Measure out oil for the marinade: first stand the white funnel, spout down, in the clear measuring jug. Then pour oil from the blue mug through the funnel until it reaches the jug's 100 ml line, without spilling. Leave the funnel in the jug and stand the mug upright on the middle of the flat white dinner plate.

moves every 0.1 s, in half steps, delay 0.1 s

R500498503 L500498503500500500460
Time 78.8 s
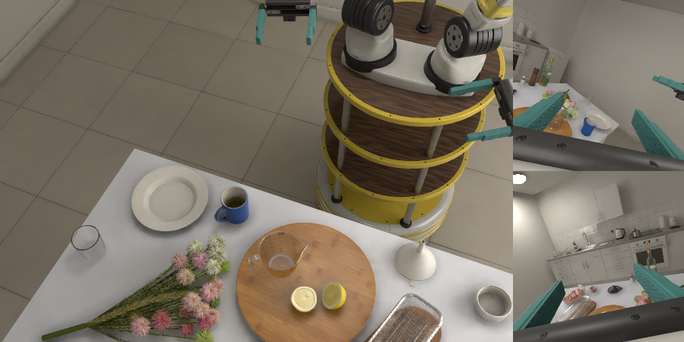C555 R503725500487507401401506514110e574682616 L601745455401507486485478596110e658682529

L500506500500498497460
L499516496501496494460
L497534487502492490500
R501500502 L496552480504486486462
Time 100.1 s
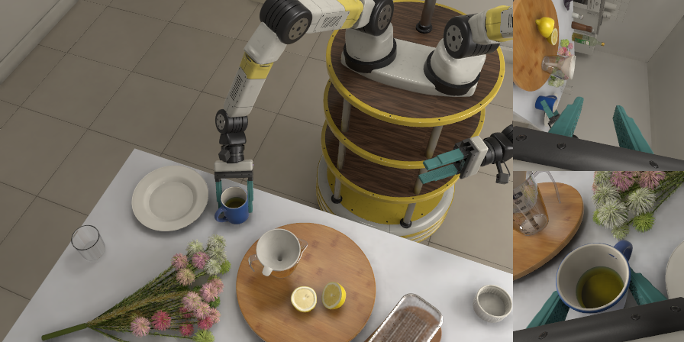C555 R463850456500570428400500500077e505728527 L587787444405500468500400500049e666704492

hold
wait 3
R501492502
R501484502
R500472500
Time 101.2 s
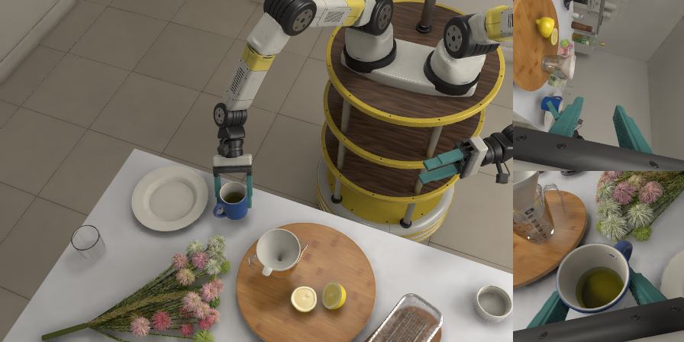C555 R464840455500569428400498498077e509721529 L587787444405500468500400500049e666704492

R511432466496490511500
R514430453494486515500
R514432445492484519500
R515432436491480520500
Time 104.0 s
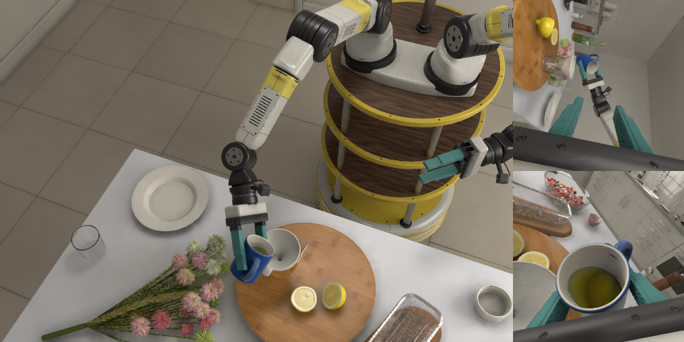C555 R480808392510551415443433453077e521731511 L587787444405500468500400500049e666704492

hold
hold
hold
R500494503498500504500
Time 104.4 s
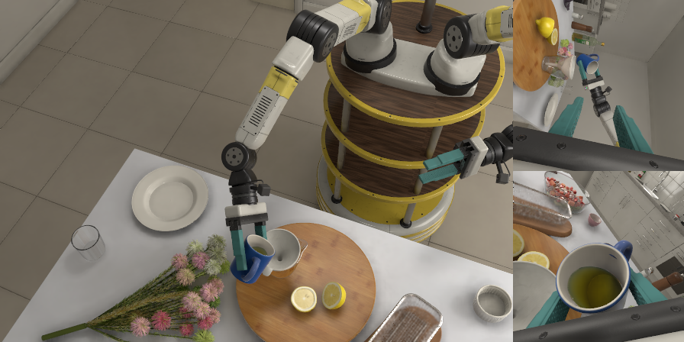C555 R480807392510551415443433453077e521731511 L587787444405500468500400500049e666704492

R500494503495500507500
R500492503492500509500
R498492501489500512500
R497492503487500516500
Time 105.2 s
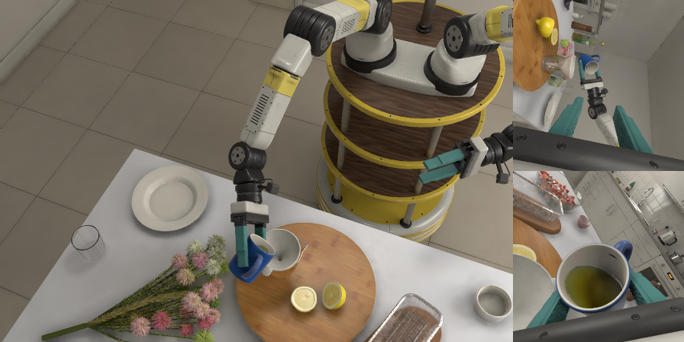C555 R479806391501539408457417465077e519728514 L587787444405500468500400500049e666704492

R501494504492500509500
R500494503493500508500
R500494503493500508500
R503494503493500508500
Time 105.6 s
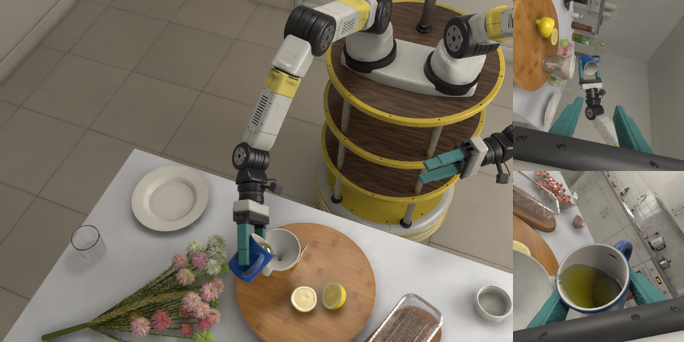C555 R479805391499534406463413469077e520728514 L587787444405500468500400500049e666704492

R503494503493500508500
R503494503495500507500
R503494503495500507500
R501492502492500506500
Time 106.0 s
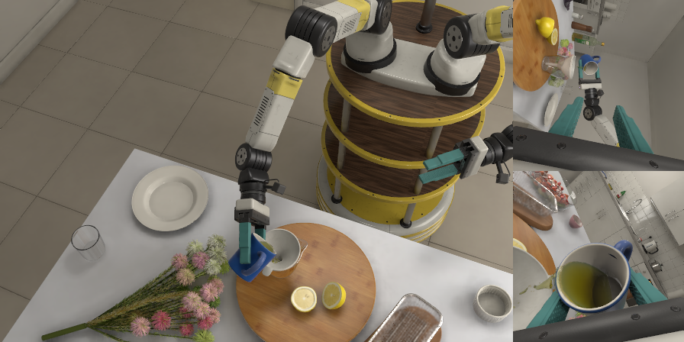C555 R479805392497530405467410472077e521728513 L587787444405500468500400500049e666704492

R500494503492500506500
R499494506493500508500
R501492504493500508500
R501492502495500507500
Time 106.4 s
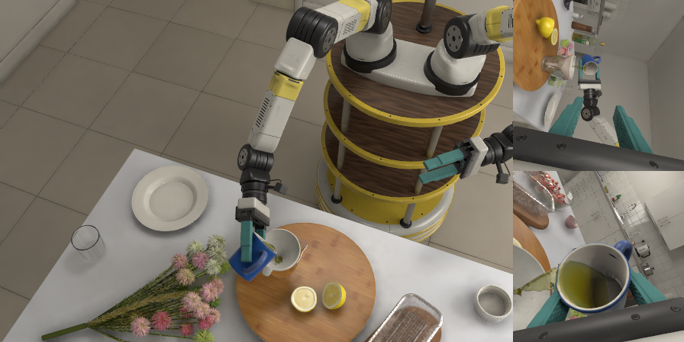C555 R479804392496525403472407477077e521729513 L587787444405500468500400500049e666704492

R503492503495500507500
R503492503493500508500
R503492503492500506500
R503492503492498506500
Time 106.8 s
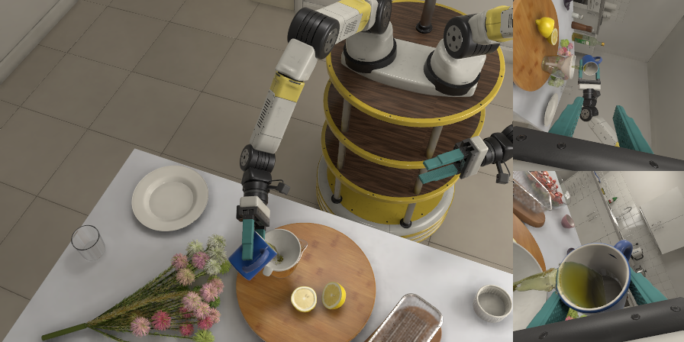C555 R480803392495521402477405481077e522729512 L587787444405500468500400500049e666704492

R501490504493500508500
R501492504495500507500
R503492503494500505500
R503494503495500504500
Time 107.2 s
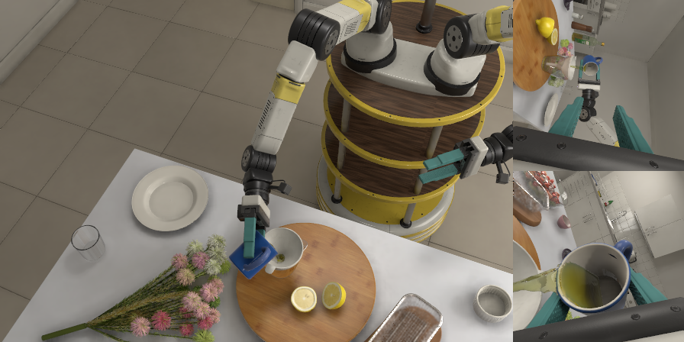C555 R480802392494516402482403485077e522730511 L587787444405500468500400500049e666704492

R501494502497500505500
R500494503
hold
R501496504498500501500
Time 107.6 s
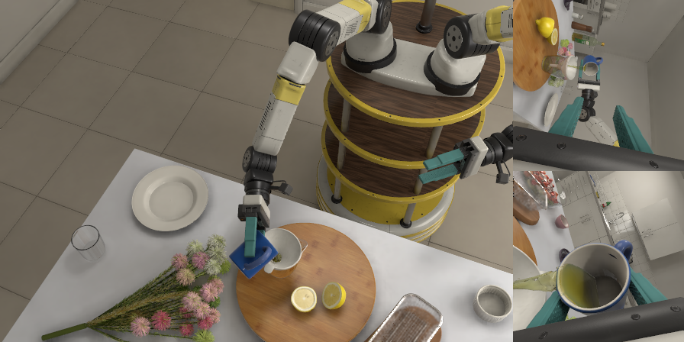C555 R480801392494515401484402486077e522730511 L587787444405500468500400500049e666704492

R503494503497500503500
R501494502
R500496503498500501500
R500496503497500503500
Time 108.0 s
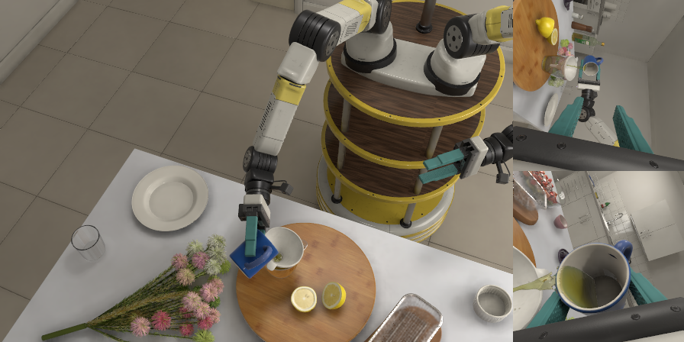C555 R480801392494514401485402487077e522730511 L587787444405500468500400500049e666704492

hold
hold
R501494502498500501500
hold
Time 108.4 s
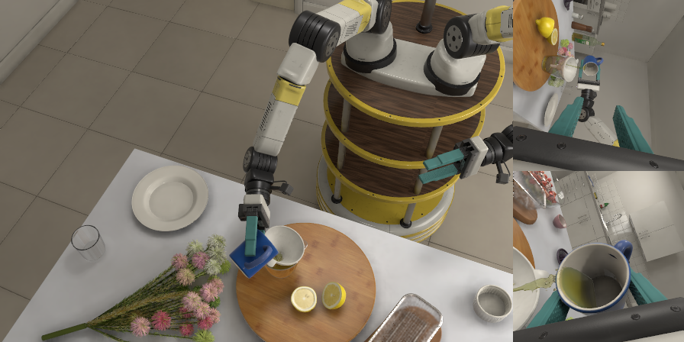C555 R480801392493512401486402489077e522730511 L587787444405500468500400500049e666704492

R501496504498500501500
R500498503500500500500
R500500503502500496500
R498502501507500492500
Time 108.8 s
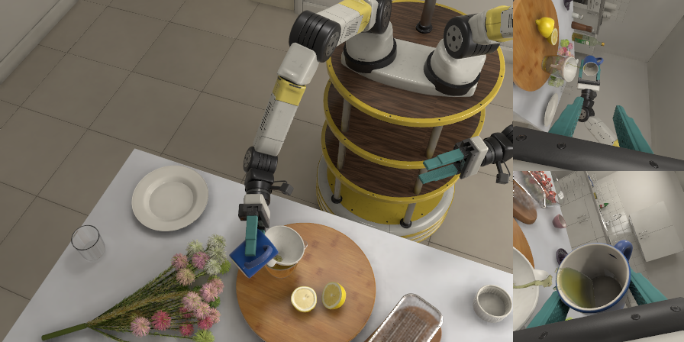C555 R480801392493513401485402488077e522730511 L587787444405500468500400500049e666704492

R497506500508500488500
R497508500515500483500
R497512500518500478500
R497508500521500475500
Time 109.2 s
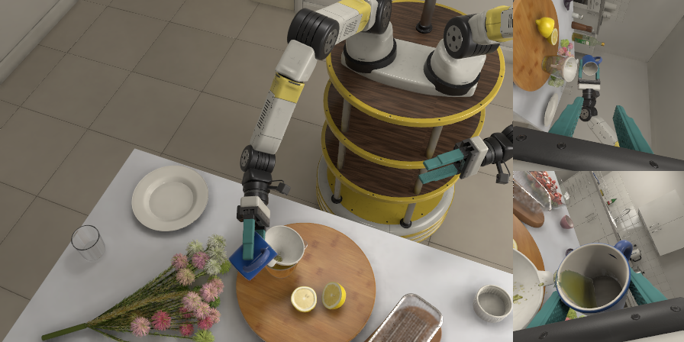C555 R480803392496524403473406478077e521729513 L587787444405500468500400500049e666704492

R498510501521500475500
R500506503521500475500
R500506503521500475500
R498504504520500477500
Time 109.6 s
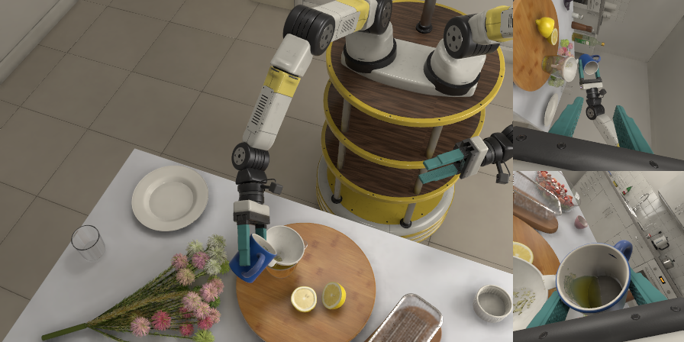C555 R479806391502541409456418463077e519728515 L587787444405500468500400500049e666704492

R501504504517500476500
R503502503516500479500
R503502503513500484500
R501500504507500492500
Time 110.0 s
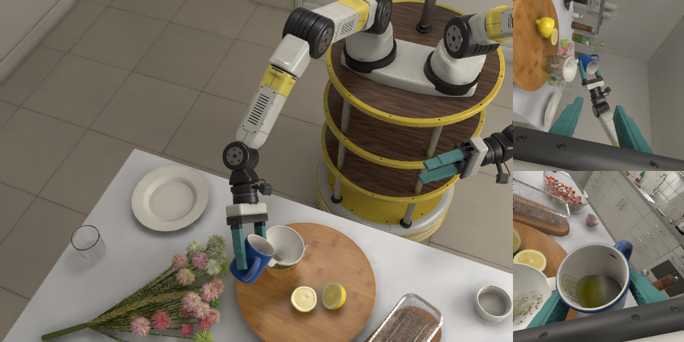C555 R479807392509551414444431453077e519730513 L587787444405500468500400500049e666704492

hold
hold
hold
hold
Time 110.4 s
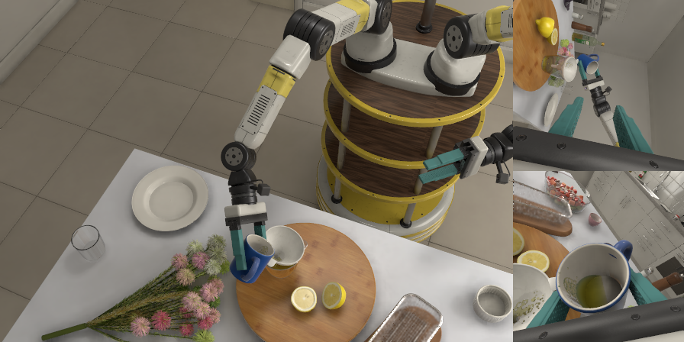C555 R479808392510551415444432452077e519731513 L587787444405500468500400500049e666704492

hold
hold
hold
hold
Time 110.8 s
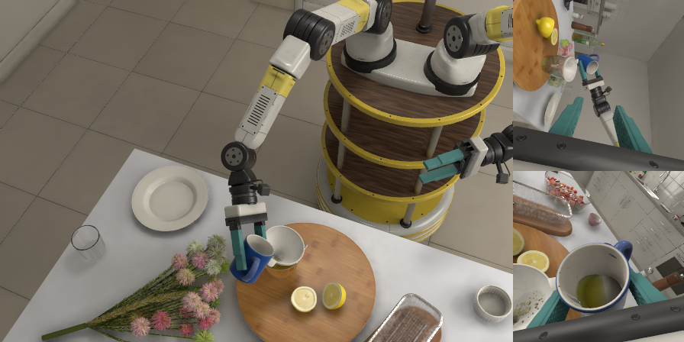C555 R479808392510551415444432453077e519731513 L587787444405500468500400500049e666704492

hold
hold
hold
hold
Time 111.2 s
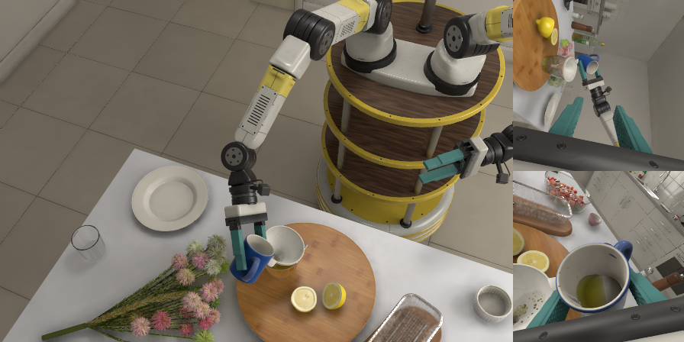C555 R479808392510551415444432453077e519731513 L587787444405500468500400500049e666704492

hold
hold
hold
hold
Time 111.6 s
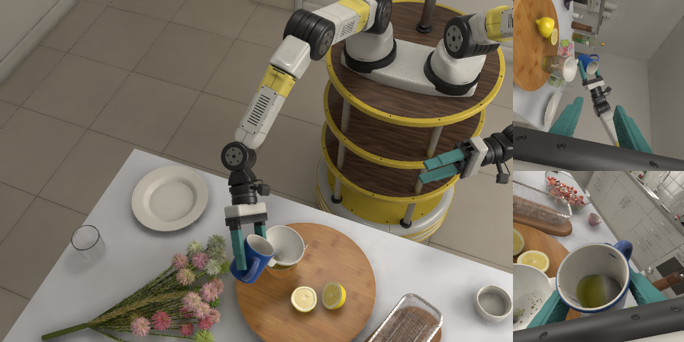C555 R479808392510551415444432453077e519731513 L587787444405500468500400500049e666704492

hold
hold
hold
hold
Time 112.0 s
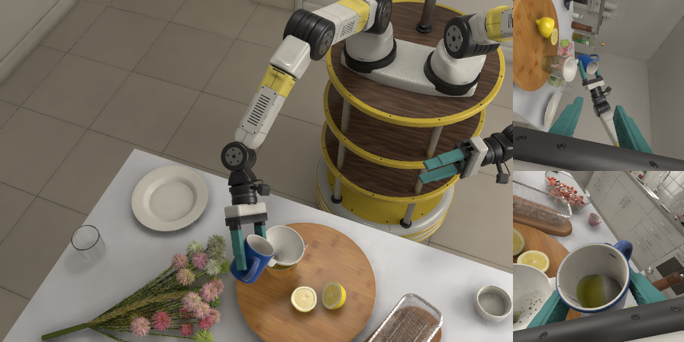C555 R479808392510551415444432453077e519731513 L587787444405500468500400500049e666704492

hold
hold
hold
hold
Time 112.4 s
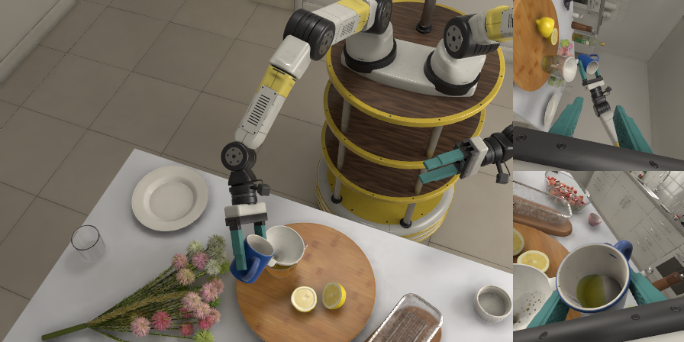C555 R479808392510551415444432453077e519731513 L587787444405500468500400500049e666704492

hold
hold
hold
hold
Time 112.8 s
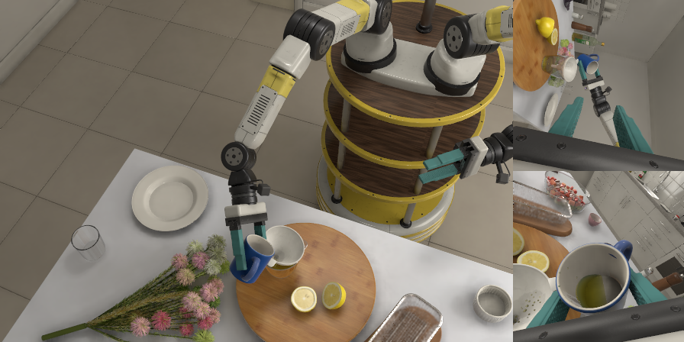C555 R479808392510551415444432453077e519731513 L587787444405500468500400500049e666704492

hold
hold
hold
hold
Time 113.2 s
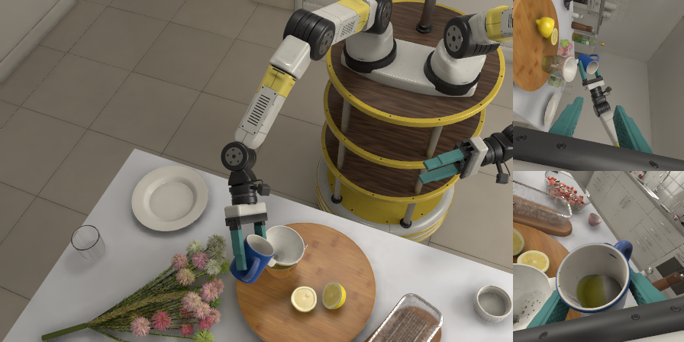C555 R479808392510551415444432453077e519731513 L587787444405500468500400500049e666704492

hold
hold
hold
hold
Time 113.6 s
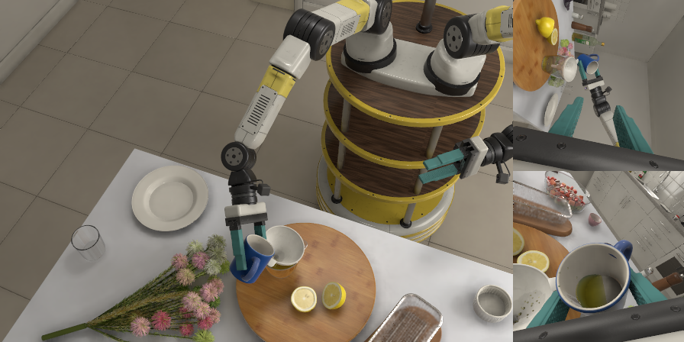C555 R479808392510551415444432453077e519731513 L587787444405500468500400500049e666704492

hold
hold
hold
hold
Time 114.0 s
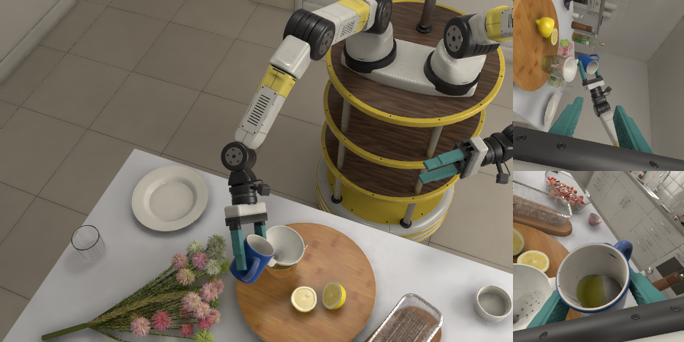C555 R479808392510551415444432453077e519731513 L587787444405500468500400500049e666704492

hold
hold
hold
hold
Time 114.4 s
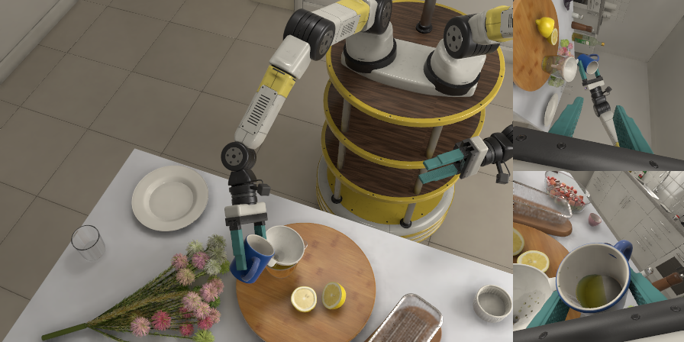C555 R479808392510551415444432453077e519731513 L587787444405500468500400500049e666704492

hold
hold
hold
hold
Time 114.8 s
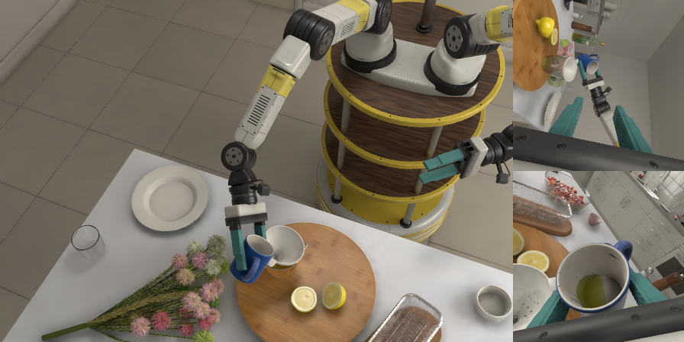C555 R479808392510551415444432453077e519731513 L587787444405500468500400500049e666704492

hold
hold
hold
hold
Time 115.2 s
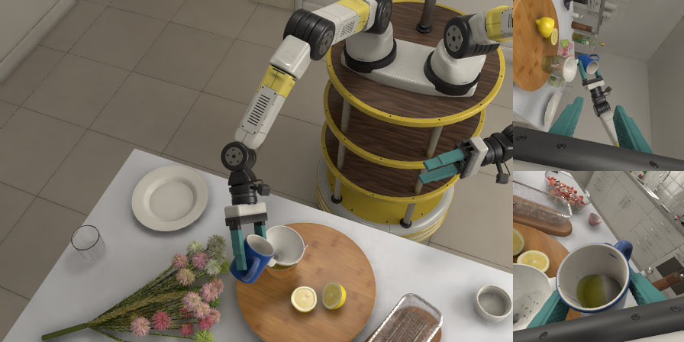C555 R479808392510551415444432453077e519731513 L587787444405500468500400500049e666704492

hold
hold
hold
hold
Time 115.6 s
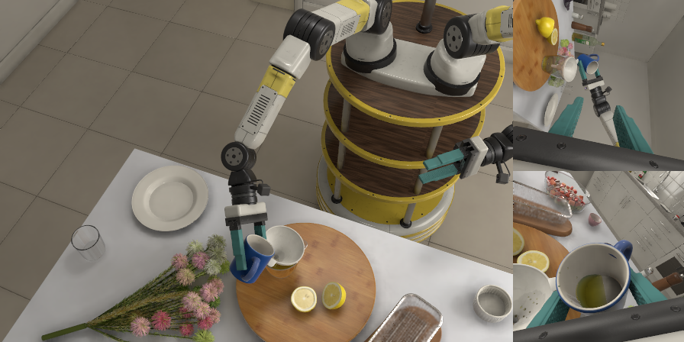C555 R479808392510551415444432453077e519731513 L587787444405500468500400500049e666704492

hold
hold
hold
R496492508500504497500
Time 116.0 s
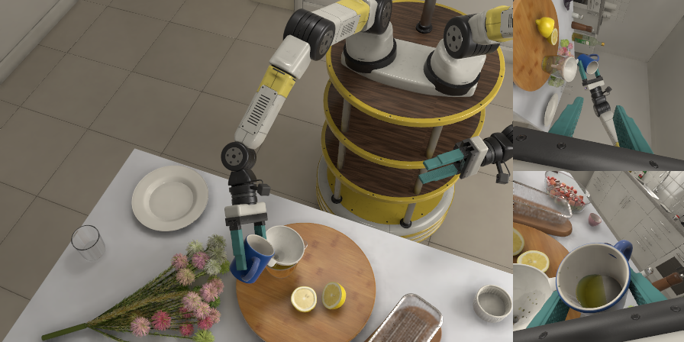C555 R479808392510551415444432453077e519731513 L587787444405500468500400500049e666704492

R491486515501506494500
R482476525501510492500
R474472534501514489500
R464464544503518485500
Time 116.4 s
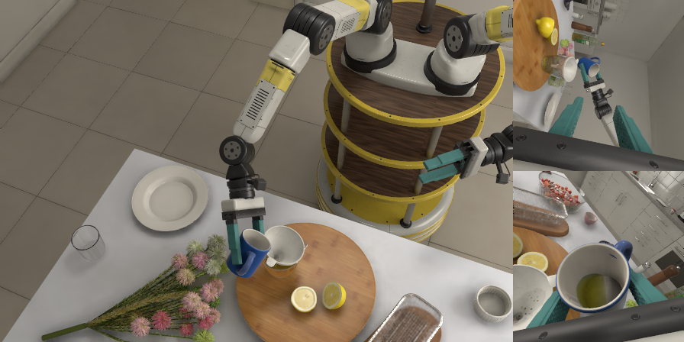C555 R476804396507552415436436457077e519726516 L587787444405500468500400500049e666704492

R455456552505522481500e506468521
R450450559505524481500
R451450560504526479500
R449450561505528478500
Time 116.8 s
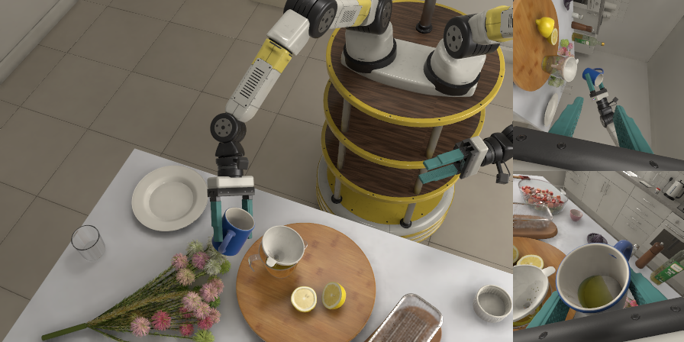C555 R465794408499554416420449468077e520717523 L587787444405500468500400500049e666704492

R449452561505526478500
R449464561505524481500
R448480563505524481500
R448498563503522482500
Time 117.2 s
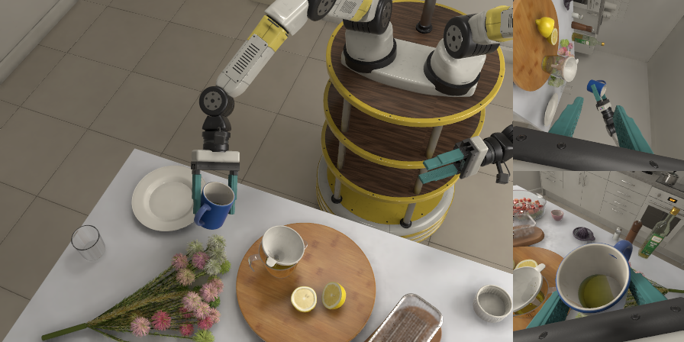C555 R454787422492558419408464483077e521710529 L587787444405500468500400500049e666704492

R448512563503520485500
R449532564503518485500
R447548565503516487500
R449558564503516487500e470526498
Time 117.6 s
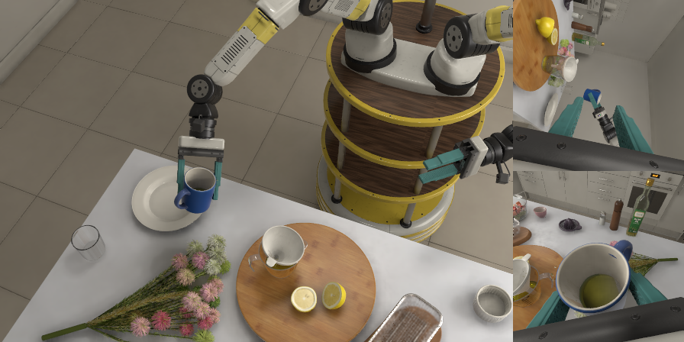C555 R442794435488561422403475496077e516711532 L587787444405500468500400500049e666704492

R449560564503516487500
R449562564503516487500
R447562565503516487500
R449560564503516487500
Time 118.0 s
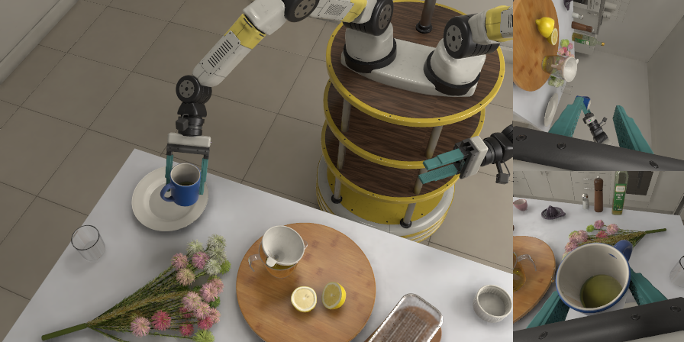C555 R430808449485565425401486507077e508717533 L587787444405500468500400500049e666704492

R449560564504514489500
R452562565503514487500
R452560562501516489500
R457560555502514490500
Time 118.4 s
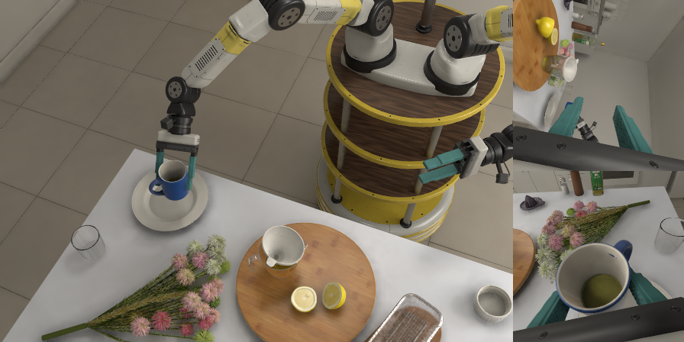C555 R419822463483568428402495518077e499726536 L587787444405500468500400500049e666704492

R464560547502512493500
R473558537501508494500e472548497
R483556527501506494500
R491550515
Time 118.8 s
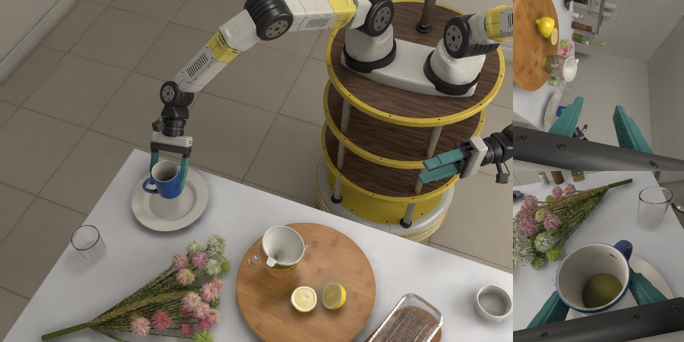C555 R413836471482569430403500524077e493735536 L587787444405500468500400500049e666704492

R496544508
R501536504
R501528502
R501516502
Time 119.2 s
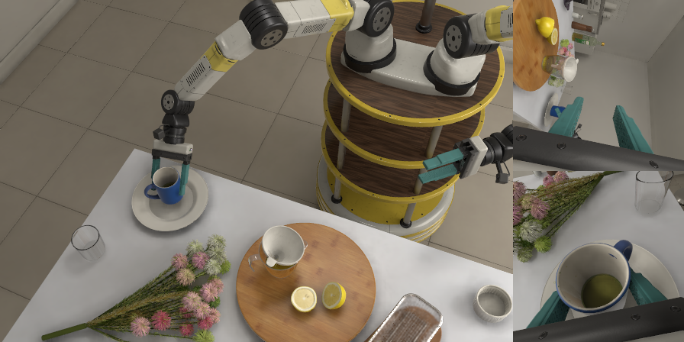C555 R412845471482570430403500525077e490741536 L587787444405500468500400500049e666704492

hold
hold
hold
hold
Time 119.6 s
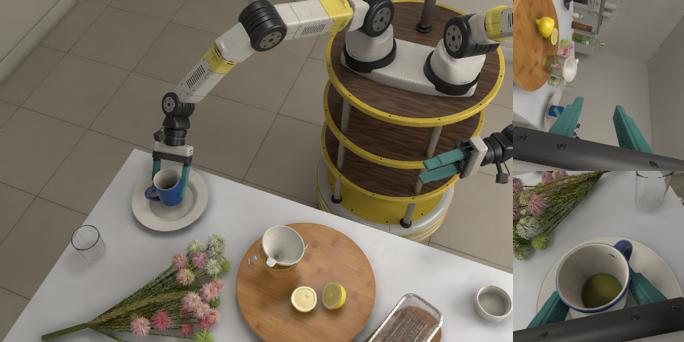C555 R412846471482570431403500525077e490742536 L587787444405500468500400500049e666704492

hold
R504494502
hold
hold
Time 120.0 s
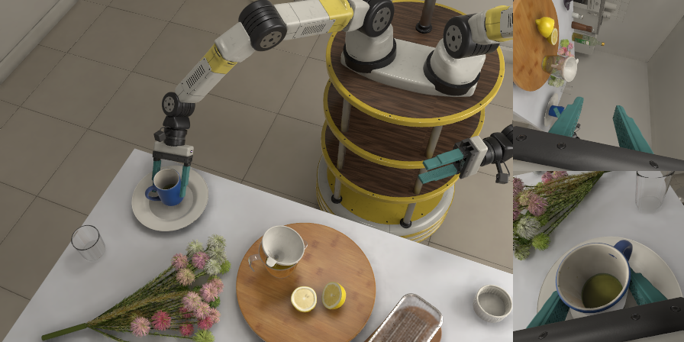C555 R412846472482570431403500525077e490741536 L587787444405500468500400500049e666704492

hold
R500498500
R497500497
R495502497
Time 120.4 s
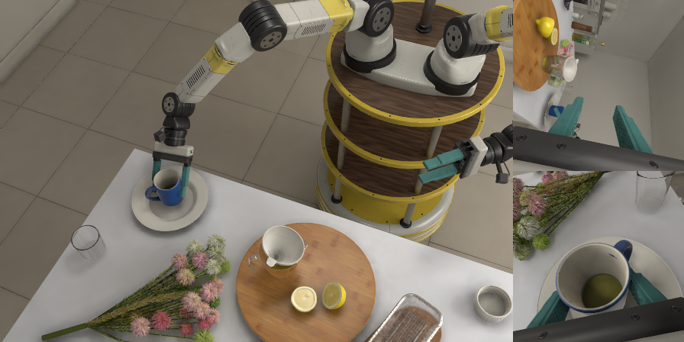C555 R412846471482570430403500525077e490742536 L587787444405500468500400500049e666704492

R495502497
R497504500
R501506502
R501508502
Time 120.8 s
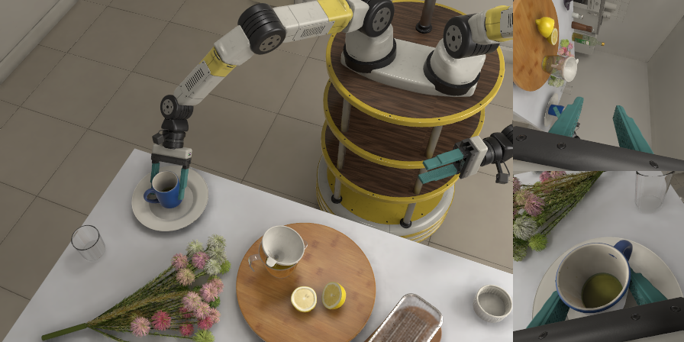C555 R411848470482570431403500525077e489744536 L587787444405500468500400500049e666704492

R503508500
R503508500
R504512502
R501496502
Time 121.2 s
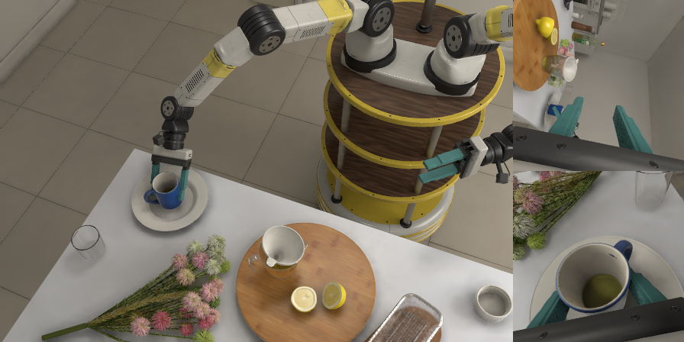C555 R411849470482569430403500525077e489745536 L587787444405500468500400500049e666704492

hold
hold
R504496502
hold
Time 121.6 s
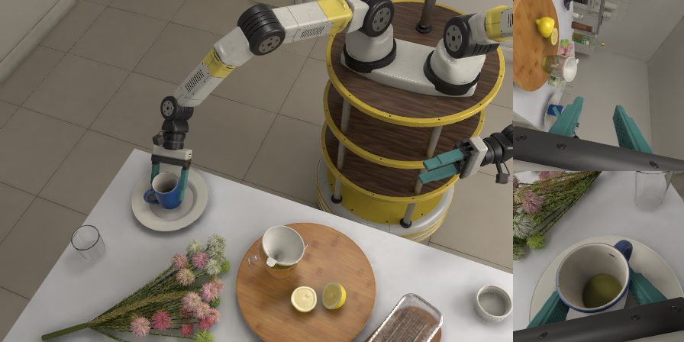C555 R411849470482570430403500525077e489745536 L587787444405500468500400500049e666704492

hold
R503498500500500500533
hold
hold
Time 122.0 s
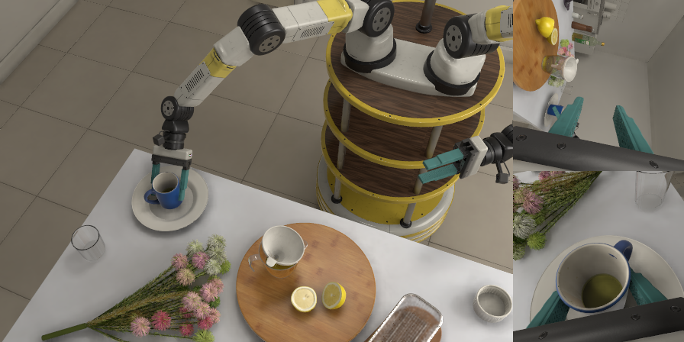C555 R411849470482570431403500525077e489745536 L587787444405500468500400500049e666704492

hold
hold
hold
R501496504
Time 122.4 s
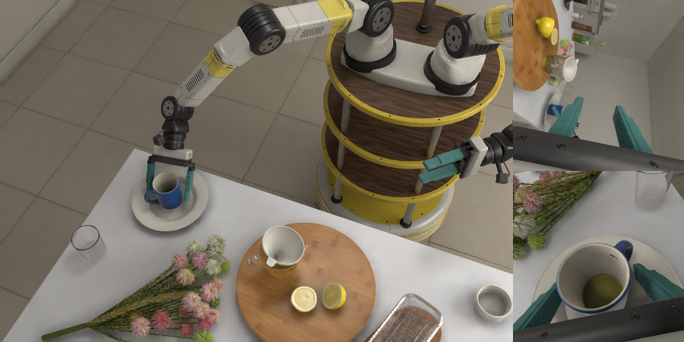C555 R411849470482570431403500525110e489745536 L587787444405500468500400500049e666704492

R502492509
R505484516
R507474525
R510464535
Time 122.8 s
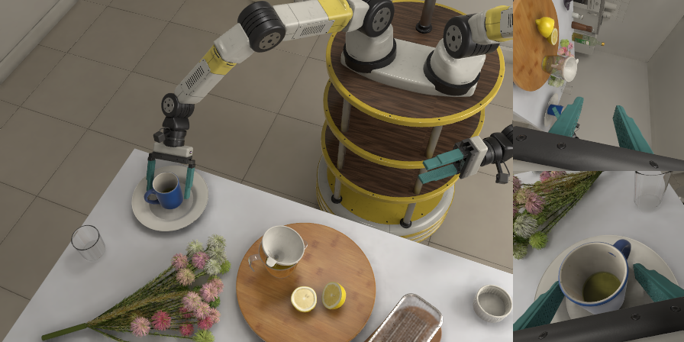C555 R412846473482570430403500525110e489741537 L587787444405500468500400500049e666704492

R512456544
R516448551
R515442557
R516442559
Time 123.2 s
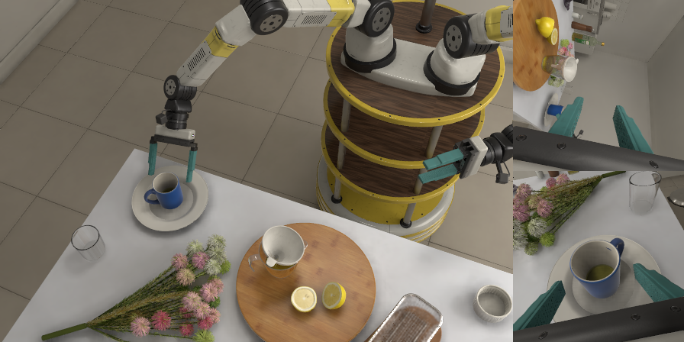C555 R415835484482569430403500525110e492729543 L587787444405500468500400500049e666704492

R515444557
R515450550
R513458541
R510470528
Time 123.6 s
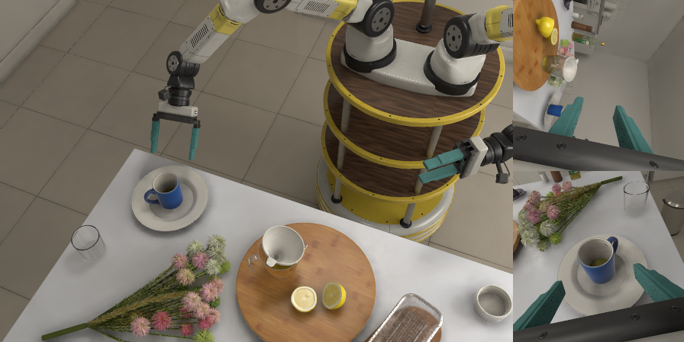C555 R417824495482569430403500525110e496719549 L587787444405500468500400500049e666704492

R503486513e506494498
hold
hold
hold
